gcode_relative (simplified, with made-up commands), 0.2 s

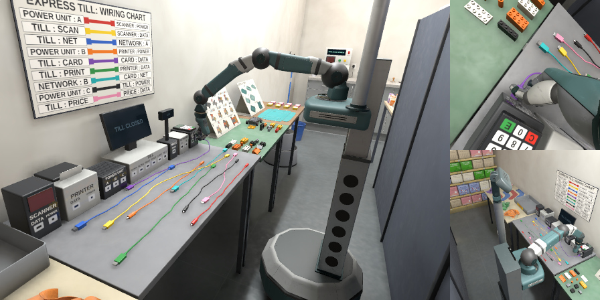R 700 132 847, 60 -5 -80, -79 7 -60, 0, tips 50 55 114, 21 50 122, 5 36 70. Base. Camera -40 1382 1343, 38 -85 -36, -90 -43 5

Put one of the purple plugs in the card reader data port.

G91 G1 X-0.3 Y-2.1 Z-0.6
